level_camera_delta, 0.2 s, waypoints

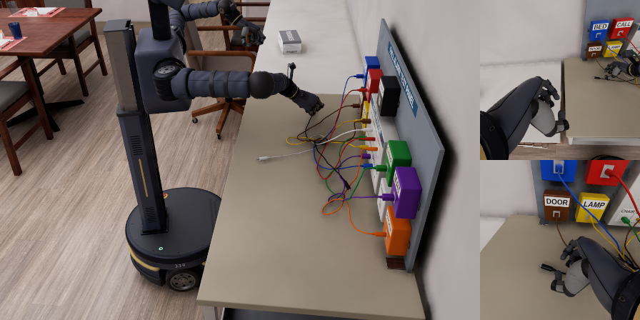R 271 897 1660, 21 85 48, 91 0 -41, 14, tips 17 26 107, 17 67 108, 7 43 74, -10 40 66, -21 39 60. L 37 716 1933, 10 87 -49, -98 0 -19, 13, tips 17 -27 107, 17 -67 107, 6 -43 74, -10 -40 66, -21 -39 59. Base. Camera 941, -2 57 82, 100 4 0

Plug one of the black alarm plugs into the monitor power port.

R501503499500500500501t500500500m500500500r500500500l500500500 L500500500500500500499t500500500i500500500m500500500l500501499 B500500500
